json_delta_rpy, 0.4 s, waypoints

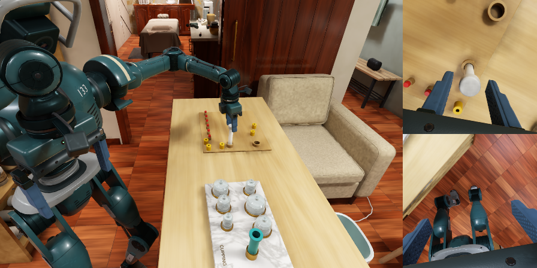R 341 -142 331, 0 0 -100, 0 -100 0, 110. L 388 492 116, 8 9 -99, 71 -70 -1, 46. Base. Camera 667 -290 637, -39 72 -57, 88 48 0

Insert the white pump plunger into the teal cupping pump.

{"right": {"position": {"x": 0.0, "y": -0.1, "z": 0.0}}, "left": {"position": {"x": 0.7, "y": -0.4, "z": -2.1}, "grip": 0.19}, "base": {"forward": -0.1, "left": 0.1, "turn_left": 0.0}}
